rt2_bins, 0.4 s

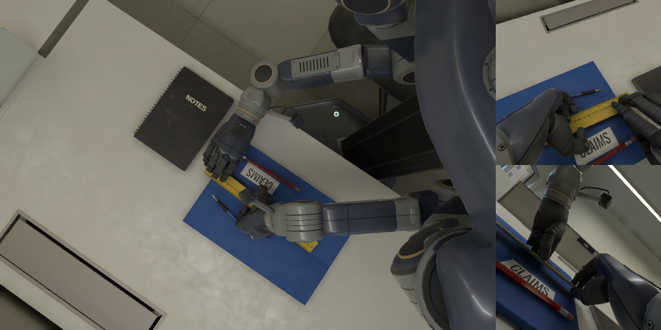R 351 -3 34, 51 52 -68, 40 56 73, 2, tips 15 37 125, 21 54 126, 4 53 126, -13 52 122, -27 53 109. L 298 67 19, -2 -56 -83, -68 -60 42, 18, tips 17 -23 107, 17 -68 108, 6 -44 68, -10 -41 60, -22 -40 54. Camera 306 69 943, -2 -9 -100, -98 19 0

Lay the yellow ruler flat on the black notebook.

0 128 128 128 128 128 128 255 130 142 122 127 125 125 128 124 127 129 124 127 128 126 128 128 128 128 128 128 128 214 128 128 128 128 128 128 128 128 128 128 128 128 128 128 128
